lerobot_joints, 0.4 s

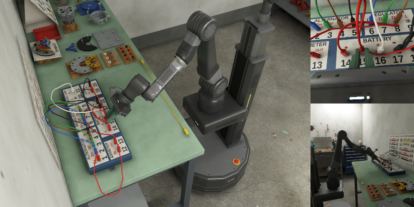R joints -13 25 95 -36 17 44, 663 49 65, 72 -1 -70, -1 -100 0, 11. Torso joints 275. Base. Camera 826 958 1146, -27 -62 -74, -91 42 -1
{"j1.pos": -13.3, "j2.pos": 25.5, "j3.pos": 95.3, "j4.pos": -35.7, "j5.pos": 17.3, "j6.pos": 44.0, "grip.pos": 10, "t1.pos": 275.2, "forward.pos": 0.0, "left.pos": 0.0, "turn_left.pos": 0.0}

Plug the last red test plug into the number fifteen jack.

{"j1.pos": -13.2, "j2.pos": 26.9, "j3.pos": 95.5, "j4.pos": -36.0, "j5.pos": 16.7, "j6.pos": 44.5, "grip.pos": 0, "t1.pos": 274.5, "forward.pos": 0.1, "left.pos": 0.0, "turn_left.pos": 0.0}
